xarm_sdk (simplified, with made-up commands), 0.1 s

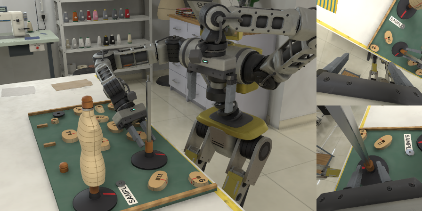R 422 26 77, -5 74 -67, 100 7 0, 40. L 419 275 287, 0 0 -100, 0 -100 0, 110. Base. Camera 1074 810 613, -62 -69 -38, -74 67 0
right.set_servo_cartesian([421.7, 25.9, 77.3, 179.7, -47.8, 94.2])
right.set_gripper_position(307)
left.set_servo_cartesian([418.8, 274.6, 287.4, 180.0, 0.0, 0.1])
left.set_gripper_position(850)
base.move(0.0, 0.0, 0.0)

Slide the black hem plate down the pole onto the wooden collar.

right.set_servo_cartesian([423.2, -3.7, 88.3, 179.7, -47.8, 93.7])
left.set_servo_cartesian([419.1, 274.6, 287.5, 180.0, 0.0, 0.1])
